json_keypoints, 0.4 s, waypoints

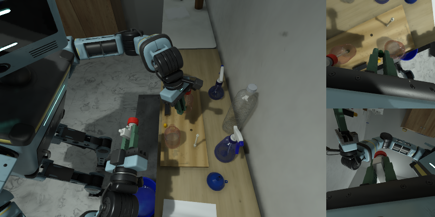R 446 -86 266, 0 100 1, -87 1 -50, 17. L 604 46 191, 22 -16 -96, -59 -80 0, 13. Base. Camera 572 -330 720, -6 58 -81, 100 3 -5
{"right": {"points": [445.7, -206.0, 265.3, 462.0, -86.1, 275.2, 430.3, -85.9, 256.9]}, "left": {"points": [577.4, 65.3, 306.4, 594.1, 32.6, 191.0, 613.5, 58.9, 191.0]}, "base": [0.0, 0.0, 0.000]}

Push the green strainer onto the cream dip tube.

{"right": {"points": [445.4, -206.2, 265.9, 454.8, -86.2, 271.7, 437.0, -86.1, 261.4]}, "left": {"points": [629.9, 12.6, 277.9, 646.5, -14.4, 161.7, 659.2, 1.1, 161.6]}, "base": [0.0, 0.1, 0.000]}
